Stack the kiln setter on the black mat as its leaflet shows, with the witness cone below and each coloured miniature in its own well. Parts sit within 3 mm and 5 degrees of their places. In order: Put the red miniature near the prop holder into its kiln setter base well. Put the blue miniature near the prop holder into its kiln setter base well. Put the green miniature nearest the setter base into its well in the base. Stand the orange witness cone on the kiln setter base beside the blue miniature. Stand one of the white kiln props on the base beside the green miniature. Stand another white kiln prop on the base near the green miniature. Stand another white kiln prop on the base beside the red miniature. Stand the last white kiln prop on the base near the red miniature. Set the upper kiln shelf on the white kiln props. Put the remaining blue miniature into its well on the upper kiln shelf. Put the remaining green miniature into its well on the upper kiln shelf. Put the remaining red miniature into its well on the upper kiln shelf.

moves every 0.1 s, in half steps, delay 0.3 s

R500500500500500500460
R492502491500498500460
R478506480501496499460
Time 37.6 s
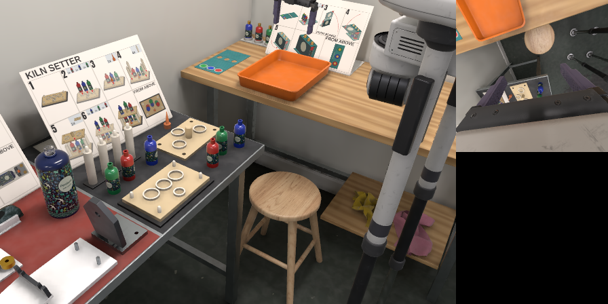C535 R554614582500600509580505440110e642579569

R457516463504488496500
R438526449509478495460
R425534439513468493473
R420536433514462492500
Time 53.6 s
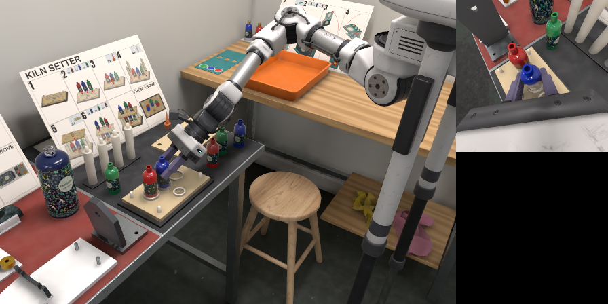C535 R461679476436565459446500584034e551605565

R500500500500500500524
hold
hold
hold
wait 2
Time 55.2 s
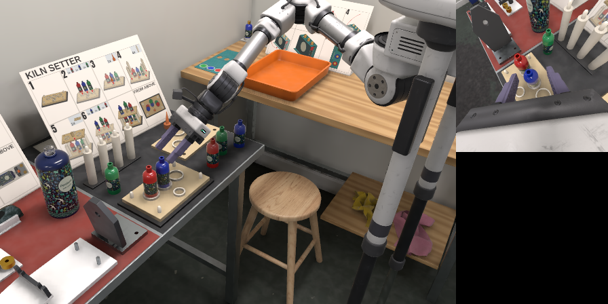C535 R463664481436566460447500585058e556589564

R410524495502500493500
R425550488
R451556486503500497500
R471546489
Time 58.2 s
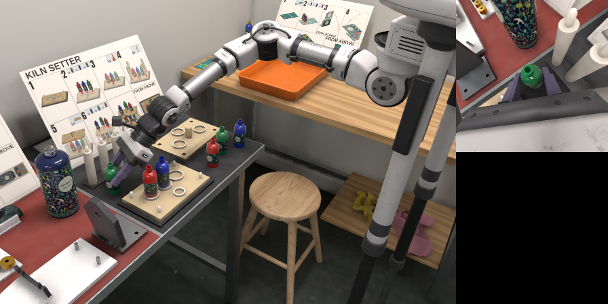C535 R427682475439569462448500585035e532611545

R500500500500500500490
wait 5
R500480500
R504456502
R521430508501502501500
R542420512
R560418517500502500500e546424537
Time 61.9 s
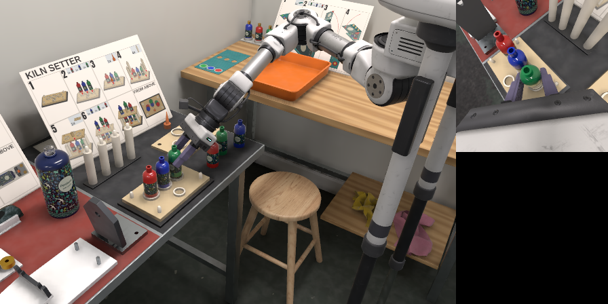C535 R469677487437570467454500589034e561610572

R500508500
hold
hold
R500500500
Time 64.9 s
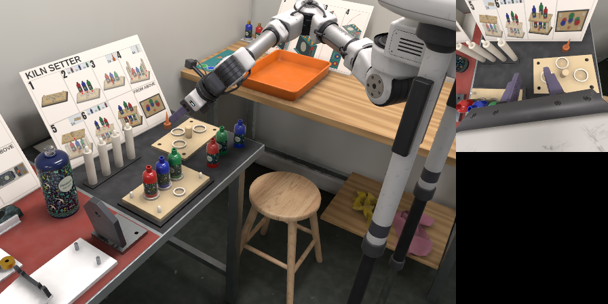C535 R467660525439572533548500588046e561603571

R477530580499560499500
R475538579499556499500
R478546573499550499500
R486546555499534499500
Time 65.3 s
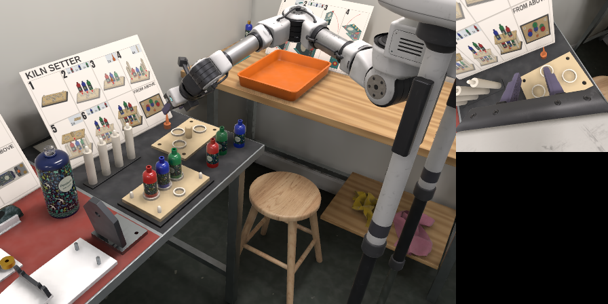C535 R462664540457573552577500564046e554605567

R491538534500520500500
R497524517
R500512506
R500504500
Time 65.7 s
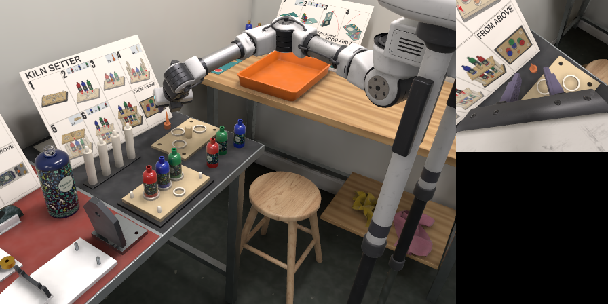C535 R457672554478574563594500533046e547612562

hold
hold
R494520508
R487538518
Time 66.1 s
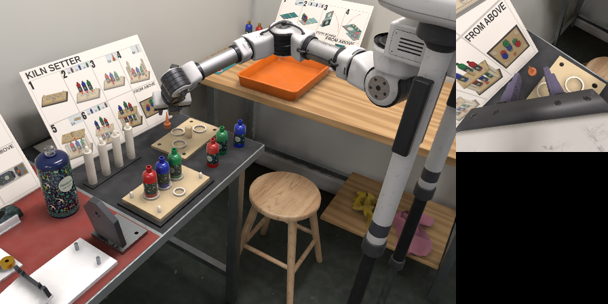C535 R457675557480574564595500530046e546614562

R487554524
R489556524
R494550522
R497536517
R497520508
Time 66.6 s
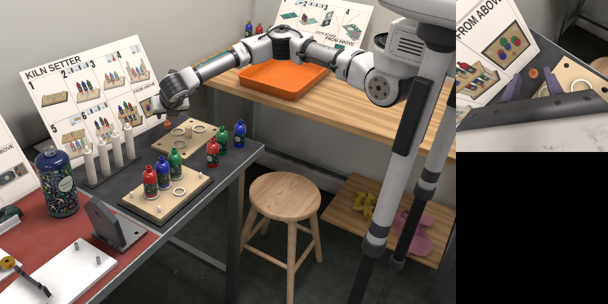C535 R455682560480574564595500530046e545618561

hold
hold
hold
R501500501500500500460
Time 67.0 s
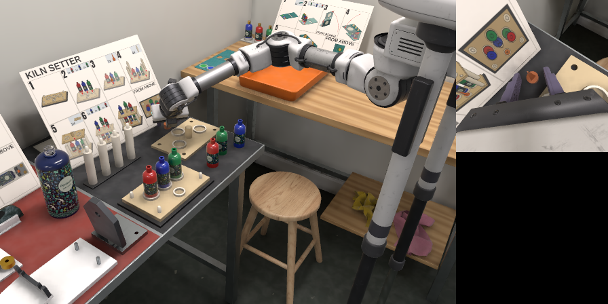C535 R453690563479574564595500530046e545622561

R501500501500500500460
R500500500500500500460
R500500500500500500460
hold
hold
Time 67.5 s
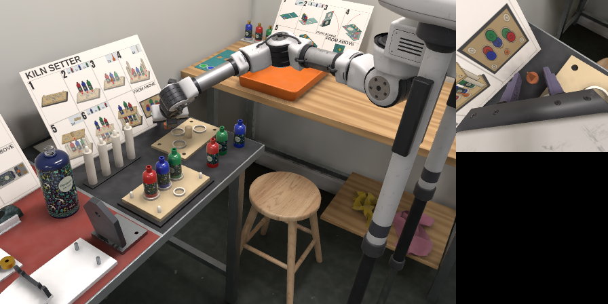C535 R454690563479574564595501530033e545622561

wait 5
R500480497500498500500
R500458494501496499500
R503436477503490500500
R507426455501484501500
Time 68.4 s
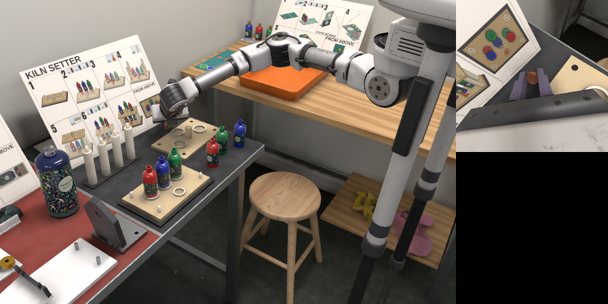C535 R454690563479574564595500530023e545622561

R510426432503478503500
R515434417504474502500
R518448406504472502500
R517454401504470502500
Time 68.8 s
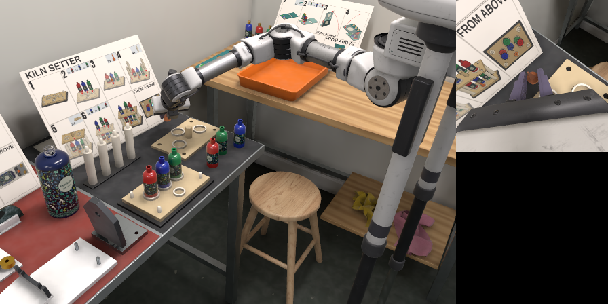C535 R455676557473573563592500539023e548613563

R518462397503468503500
R520464396503466503500
R520468396504466504500
R520472396504466504500
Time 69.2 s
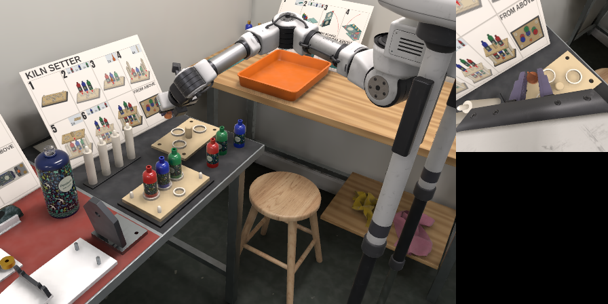C535 R458667540461571559584500555023e548608563

R521478392503466503500e482476478
R523480390503464503500e481480477
R523486390504464504500e475488471
R521496389501466504500e473498471
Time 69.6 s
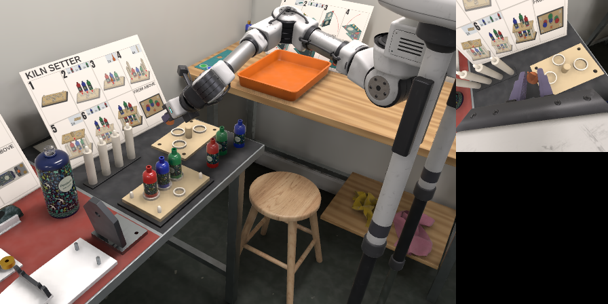C535 R463660518446568550568500574023e546603560

R523510390501468504500
R523526393501468504500
R520550404501470504500
R516570421501474504500
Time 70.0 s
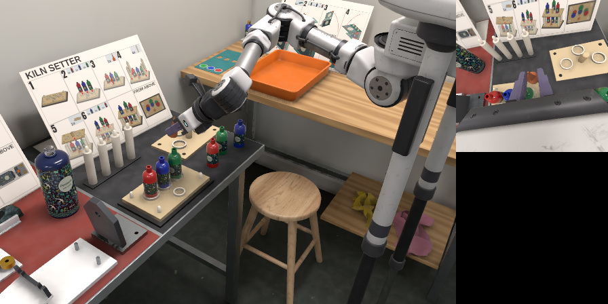C535 R468657494433566536547500588023e541600555

R511582445501478504500
R507582466500482503500
R502566484499486501500e496534496
R502544496e499520499
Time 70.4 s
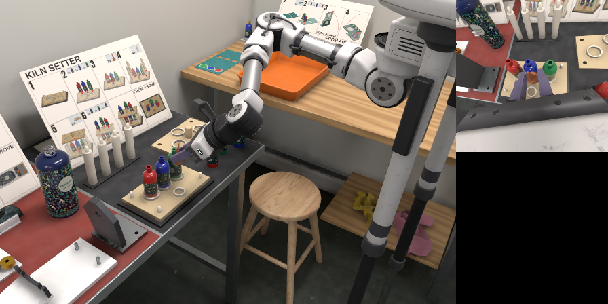C535 R472669473425563520525499597023e533609546

R500524500500498500500e499512499
R500512500e499506499
hold
hold
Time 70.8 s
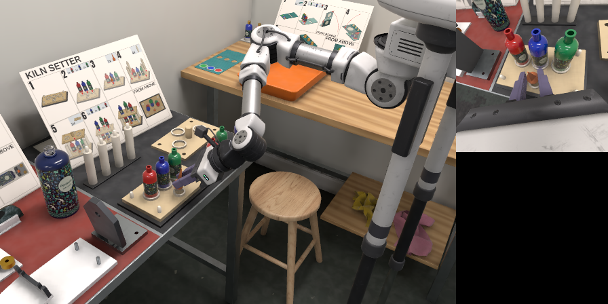C535 R473681470423562514518500598023e532614545

hold
hold
hold
hold
R500502500501500499500
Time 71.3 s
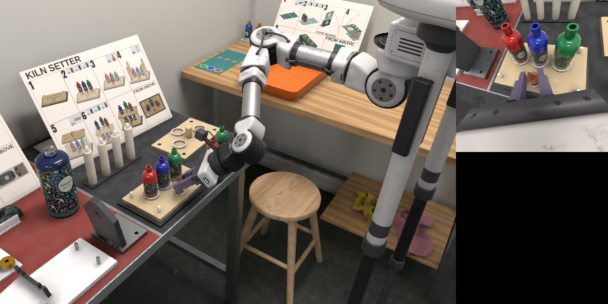C535 R473682470423562514517500598023e532614545

R501506501
R501508501
R500508500
R501506499
R503504500500500497500
R503504500499500493500
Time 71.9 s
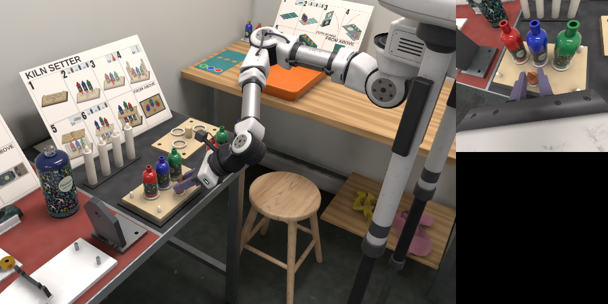C535 R473684470423562514517499598023e532615545

R499504501498500486500
R497508500496500476500
R497508500496500476500
R499506501498500486500
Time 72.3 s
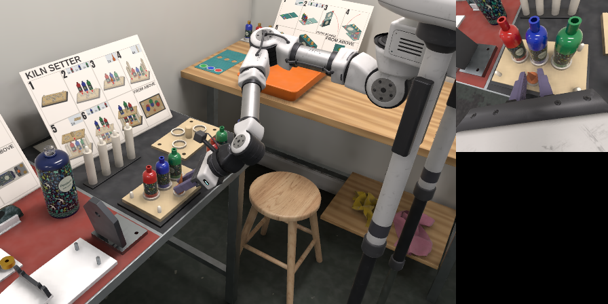C535 R473685470427567514518499598023e532615545

R499504501
R499502501499500499500
R500500500
hold
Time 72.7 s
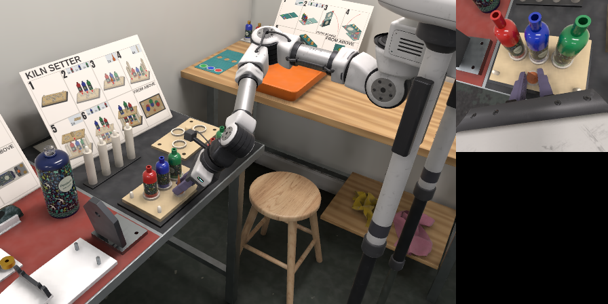C535 R473686470435575513517499598023e532614546

hold
R500500500500500500515
hold
hold
hold
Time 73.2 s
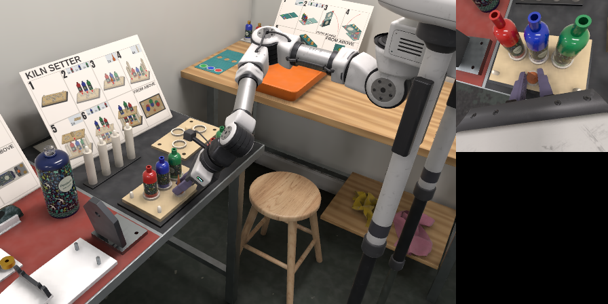C535 R473686470435575512517499598023e532614546

hold
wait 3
R507482499e501482501
R514462498
R521436502500502500500
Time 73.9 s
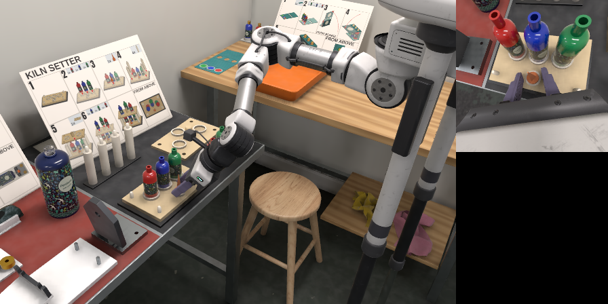C535 R473686470435575512517499598038e532614546

R520420509500504500500
R506412524500506500500
R488416542500508500500e530446526
R464428558500510500500
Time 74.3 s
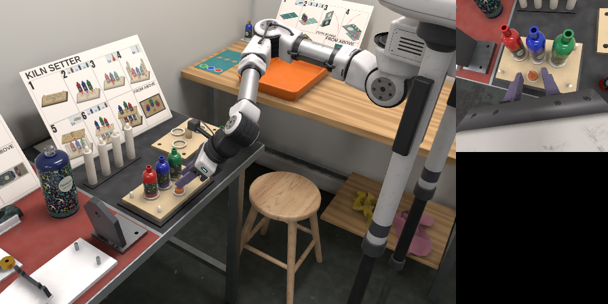C535 R476676470435575513518499598038e533610547

R446444568501510501500
R437460573500510500500
R431470576500510500500
R430478574499510501500
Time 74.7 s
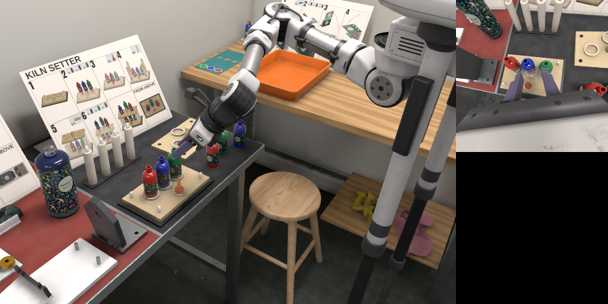C535 R472660480436575517524499597038e539599552

R429484573501510501500
R427490574500510500500
R427498572500510500500
R433510566500508500500e494510497
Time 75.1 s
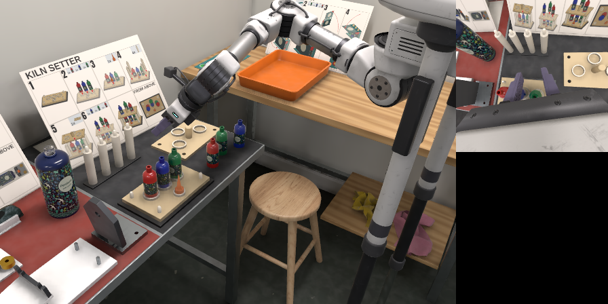C535 R455653497437575522532499595038e544598557

R441520554501506501500
R457528536
R475530518
R489522505
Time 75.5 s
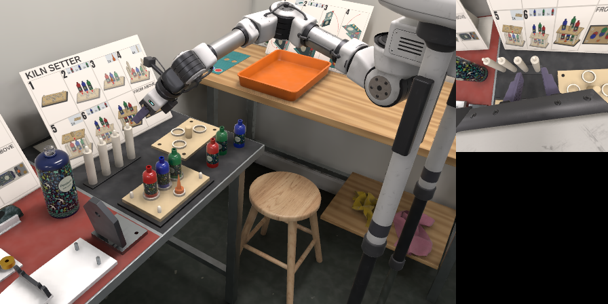C535 R441655511439575526538499593038e543600557

R496510501
hold
hold
R493522501
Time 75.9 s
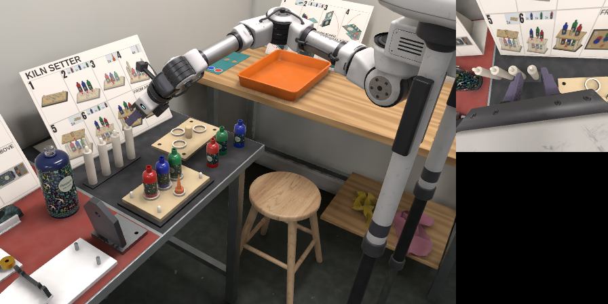C535 R437659513438574526538499592038e542603556

R483542505
R476558506499502501500
R476558509
R480552508
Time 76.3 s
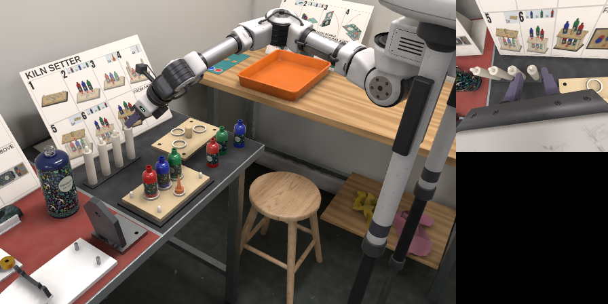C535 R436663514438574526538499593038e541606555

R484538507
R493520504
R497506500
hold
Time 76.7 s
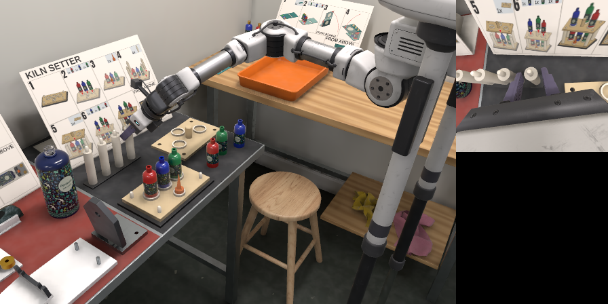C535 R431674515438574526539500592038e538613554

R500500500
R500500500500500500462
hold
hold
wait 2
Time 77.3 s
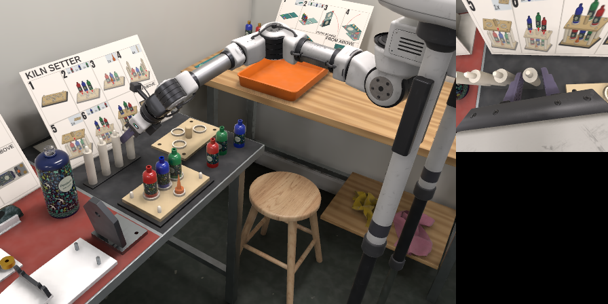C535 R431674516438574526539500592038e538613553

hold
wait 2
R500484500
R500466500
R504446499500502500500
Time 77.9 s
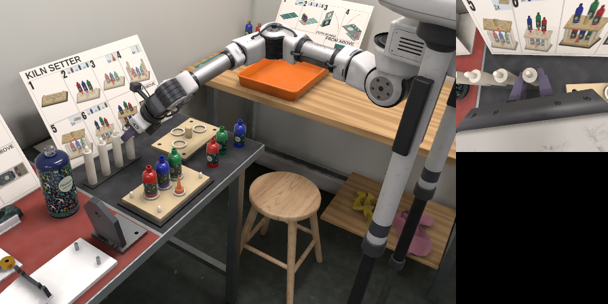C535 R431674515438574526539500592023e538613553

R514438495500506500500
R537440487500512500500e507456502
R562448475500518500500
R579460467500522500500
